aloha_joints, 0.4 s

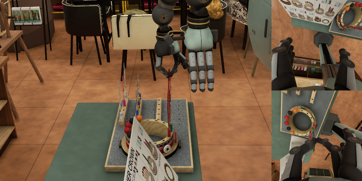R joints 123 26 -118 119 -67 25 -18, 427 -117 1117, -10 -4 -99, -95 -29 10, 0, tips 0 -8 144, 23 77 146, 0 5 146, -23 78 145. L joints 151 44 -121 130 -75 41 -100, 387 215 1258, 0 0 -100, 0 -100 0, 126, tips 0 76 145, 23 -74 147, 0 -74 147, -23 -74 147. Torso joints 846. Base. Camera 588 1218 1727, -2 -89 -45, -100 5 -5
[2.631, 0.774, -2.109, 2.277, -1.307, 0.708, -1.746, 1.00, 0.000, 0.076, 0.145, 0.023, -0.074, 0.147, 0.000, -0.074, 0.147, -0.023, -0.074, 0.147, 2.140, 0.447, -2.053, 2.074, -1.176, 0.437, -0.309, 0.00, 0.000, -0.008, 0.144, 0.023, 0.077, 0.146, 0.000, 0.005, 0.146, -0.023, 0.078, 0.145, 0.846, 0.000, 0.000, 0.000]

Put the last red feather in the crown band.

[2.631, 0.775, -2.110, 2.278, -1.307, 0.708, -1.746, 1.00, 0.000, 0.076, 0.145, 0.023, -0.074, 0.147, 0.000, -0.074, 0.147, -0.023, -0.074, 0.147, 2.108, 0.462, -2.072, 2.067, -1.157, 0.399, -0.330, 0.00, 0.000, 0.014, 0.131, 0.023, 0.078, 0.145, 0.000, -0.029, 0.121, -0.023, 0.078, 0.145, 0.846, 0.000, 0.000, 0.000]
